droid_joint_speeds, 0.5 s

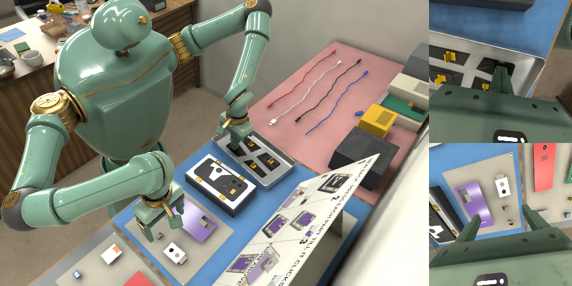R joints 107 43 -72 98 -140 136 4, 562 -225 111, 1 0 -100, 0 -100 0, 90. L joints 146 31 -136 121 127 -64 169, 472 163 19, 0 -1 -100, -99 15 0, 0. Torso joints 156. Base. Camera 901 -401 790, -46 50 -73, 74 67 -1

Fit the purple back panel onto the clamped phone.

[-0.16, -0.25, -0.06, 0.10, 0.03, -0.24, 0.43, 0.18, 0.19, 0.06, 0.06, -0.02, 0.28, -0.19, -0.08, 0.63, -0.002, 0.000, 0.000, 0.000]
